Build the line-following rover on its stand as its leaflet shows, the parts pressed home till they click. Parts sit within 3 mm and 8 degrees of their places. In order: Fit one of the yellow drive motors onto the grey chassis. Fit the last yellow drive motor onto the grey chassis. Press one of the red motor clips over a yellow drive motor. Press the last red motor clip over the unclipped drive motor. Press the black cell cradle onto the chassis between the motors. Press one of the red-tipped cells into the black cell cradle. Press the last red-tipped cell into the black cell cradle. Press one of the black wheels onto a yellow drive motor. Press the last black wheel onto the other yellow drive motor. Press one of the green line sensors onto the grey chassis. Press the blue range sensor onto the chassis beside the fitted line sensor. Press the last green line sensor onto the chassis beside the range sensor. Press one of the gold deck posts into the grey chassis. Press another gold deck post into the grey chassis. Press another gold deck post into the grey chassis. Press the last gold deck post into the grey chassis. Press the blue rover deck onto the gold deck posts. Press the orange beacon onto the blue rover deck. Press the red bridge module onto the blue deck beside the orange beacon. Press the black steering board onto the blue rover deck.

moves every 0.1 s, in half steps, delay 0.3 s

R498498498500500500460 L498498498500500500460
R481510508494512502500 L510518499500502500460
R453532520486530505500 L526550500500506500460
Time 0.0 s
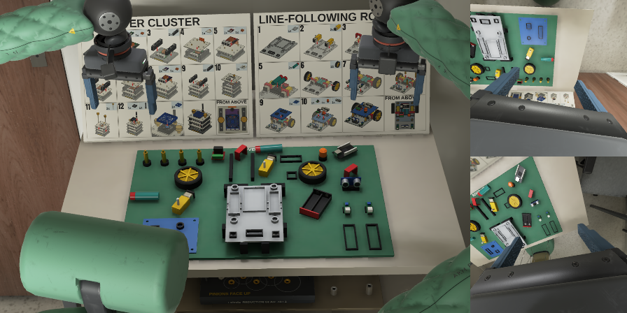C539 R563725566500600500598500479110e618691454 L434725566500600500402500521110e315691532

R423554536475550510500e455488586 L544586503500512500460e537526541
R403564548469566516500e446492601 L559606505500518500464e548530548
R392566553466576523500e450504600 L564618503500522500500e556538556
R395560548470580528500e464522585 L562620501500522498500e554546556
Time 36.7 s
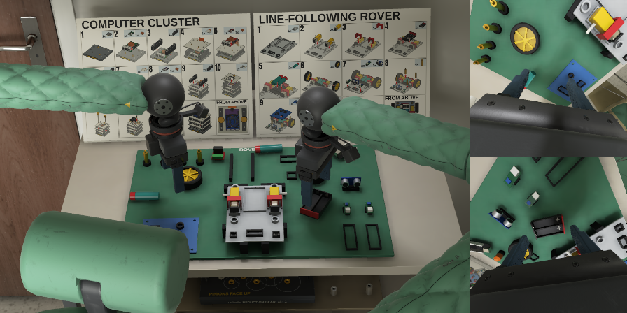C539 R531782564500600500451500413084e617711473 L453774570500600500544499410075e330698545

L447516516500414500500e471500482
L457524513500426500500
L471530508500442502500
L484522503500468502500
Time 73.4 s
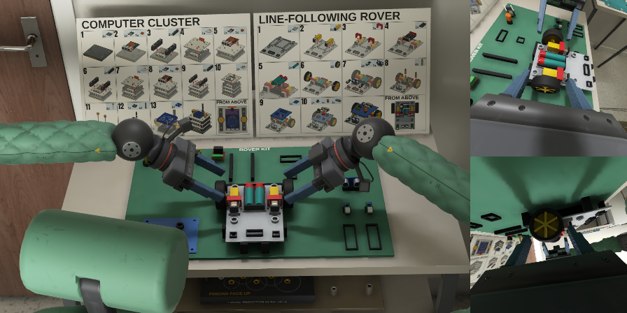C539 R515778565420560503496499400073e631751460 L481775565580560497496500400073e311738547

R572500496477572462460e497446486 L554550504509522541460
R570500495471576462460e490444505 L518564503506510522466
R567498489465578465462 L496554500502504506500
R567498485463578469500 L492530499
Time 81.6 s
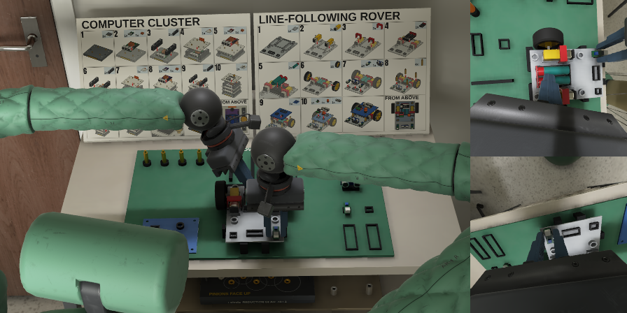C539 R508784535500600499400500502018e616711475 L496780567545588487472500404000e346726562

R504448504500496500500
R538450523500472500500
R578468544500444500508e528526468
R597482555500428500500e530536468
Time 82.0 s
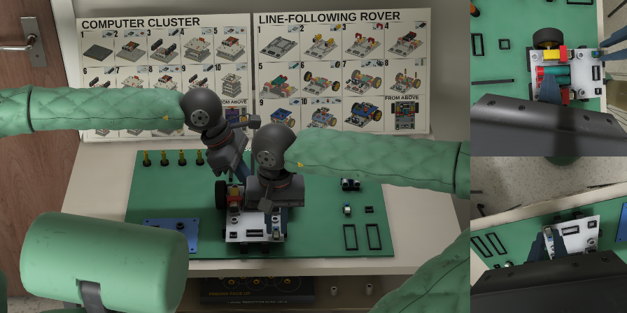C539 R508780535500600499400500502018e616710474 L496780567545588487472500404000e346726562

R593490555500422500500e526538476
R587494559500418500500e519538486
R579496562502418500500e510532499
R572500571502418500500e503528512
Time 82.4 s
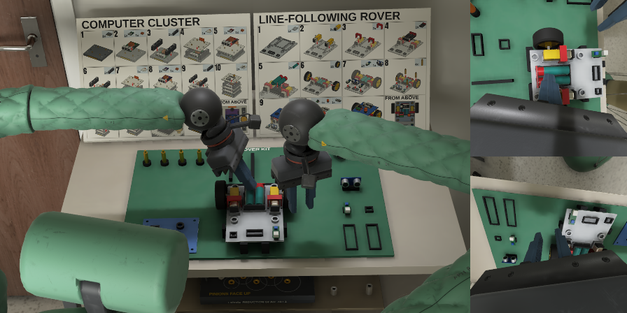C539 R524774545500600499408500462026e621713468 L496780567545588487472500404000e346726562

R566504577502418500500e496524524
R561512586500418498500e489522537
R557518590502420498500
R540530575502434500500
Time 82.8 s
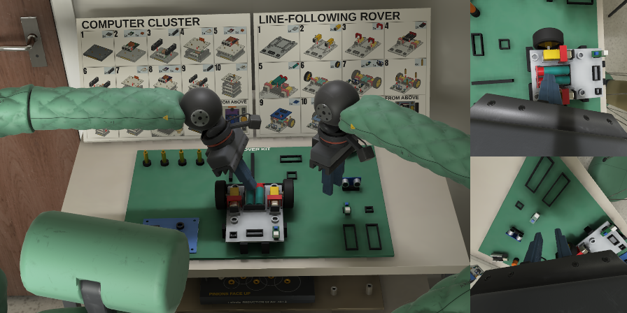C539 R540774559499600500444499417026e625719465 L496780567545588487472500404000e346726562

R526536554502454500500
R510526527500476498500
R501508508500492498500
hold
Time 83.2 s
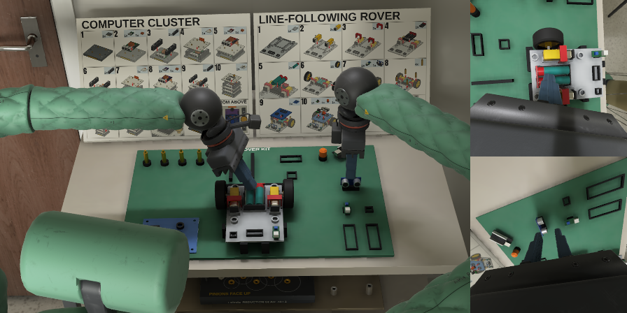C539 R550778575500600500488500401026e623724471 L496780567545588487472500404000e346726562

R498496498502500500500
hold
hold
hold
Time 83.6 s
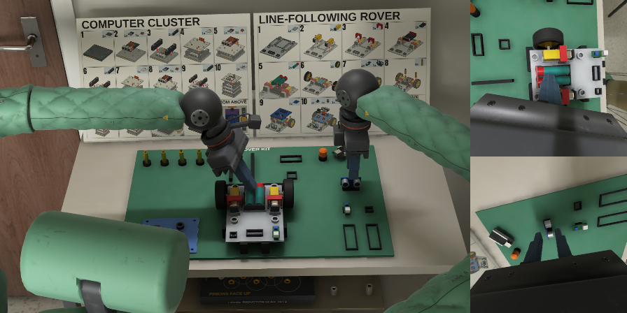C539 R552782578500600500499500400026e622726473 L496780567545588487472500404000e346726562

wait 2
R496512498
R496528496
R496536496
R498536498e497514512
R498526498
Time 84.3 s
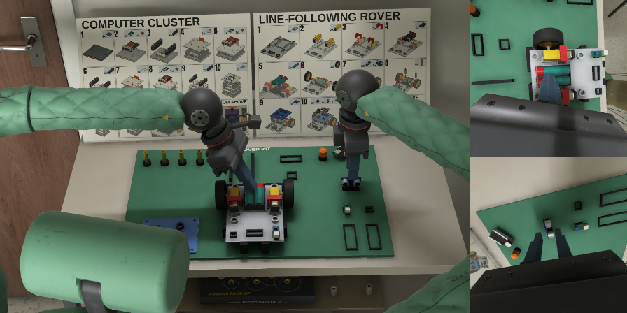C539 R551783578500600500499500400026e622726473 L496780567545588487472500404000e346726562

R498512498
hold
R498498500
R498496500500500500474
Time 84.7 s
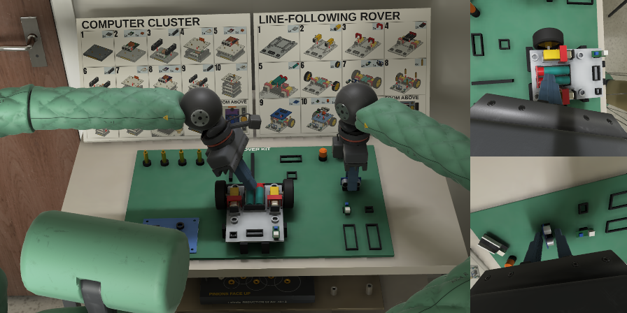C539 R551790578500600500499500400026e622729474 L496780567545588487472500404000e346726562

hold
hold
hold
hold
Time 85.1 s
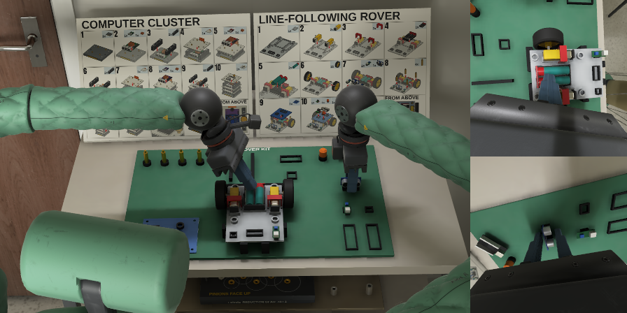C539 R551791578500600500499500400022e623729474 L496780567545588487472500404000e346726562

hold
R498470498
R493444492
R473438458
R451450418e508482475
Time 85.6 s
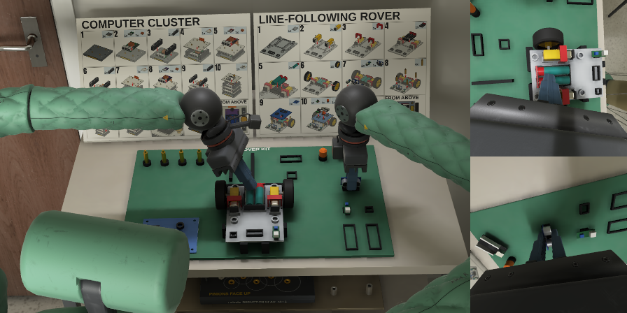C539 R551791578500600500499500400013e623729474 L496780567545588487472500404000e346726562

R438462395500502500500e511482467
R431468389e510486471
R419476392e505488484
R410482403e494488504
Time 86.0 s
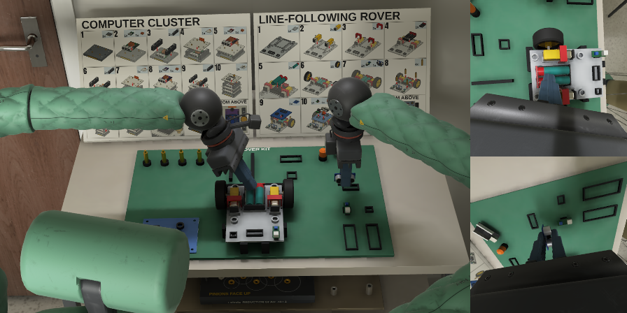C539 R545780567500600501499501400013e624725470 L496780567545588487472500404000e346726562

R395486418e482484529
R385492435e468476553
R374498456e452468576
R369506470
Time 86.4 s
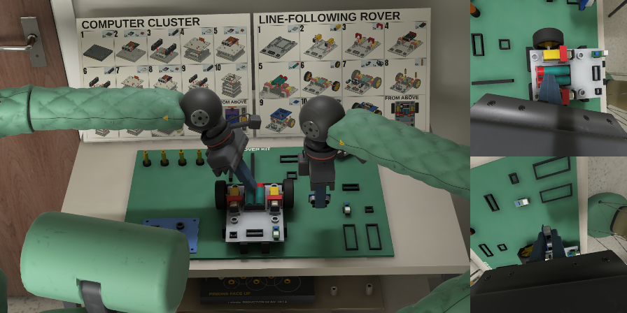C539 R528775546500600501498501400013e625721465 L496780567545588487472500404000e346726562

R395518486
R425528494
R464522497500502502500
R486508497
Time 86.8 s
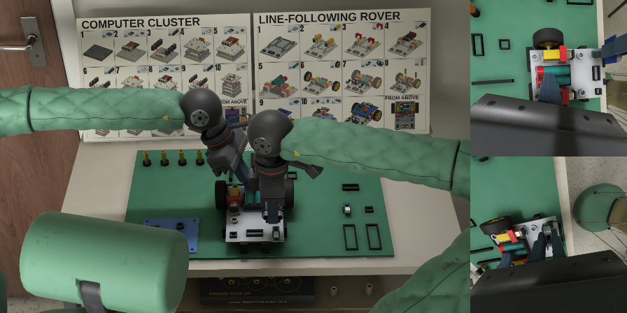C539 R503776537501600500498500400013e616715478 L496780567545588487472500404000e346726562

hold
hold
hold
hold
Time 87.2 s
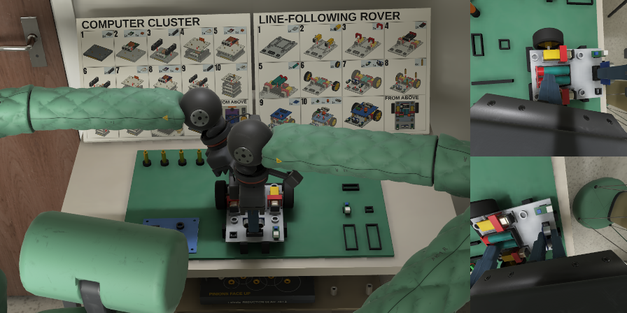C539 R496780537500600500497500400013e611715486 L496780567545588487472500404000e346726562

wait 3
R500502498
R502506500500498498500
R502512500
R500514498
R498512498
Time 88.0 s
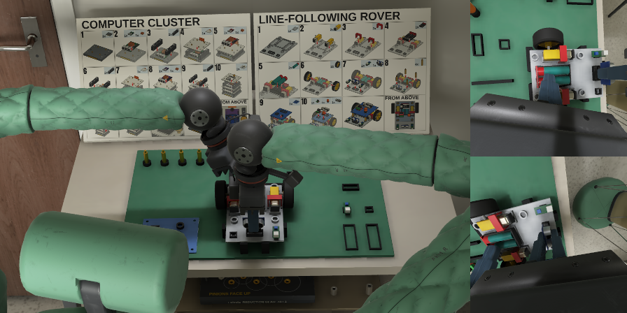C539 R497780537500600500498500400013e611715486 L496780567545588487472500404000e346726562

R498510498e498506506
hold
hold
R500508498
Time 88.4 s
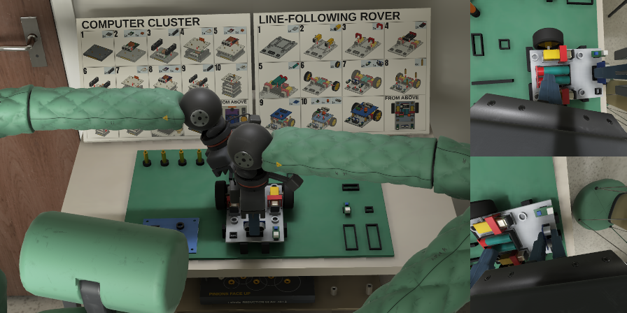C539 R497783537501600500498500400013e611716486 L496780567545588487472500404000e346726562

R500516498
R500522498
R500528498500500500500
R500528498
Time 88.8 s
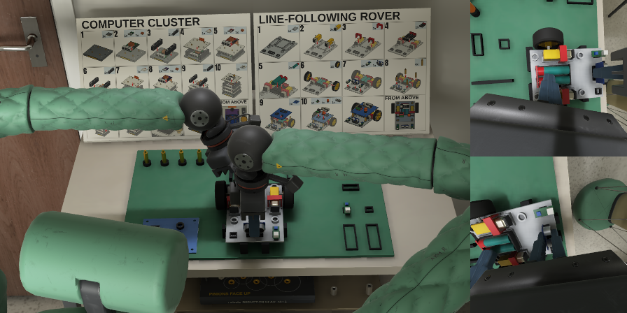C539 R497784537500600500498500400013e611716486 L496780567545588487472500404000e346726562

hold
hold
R500514498
R500500498500500500510
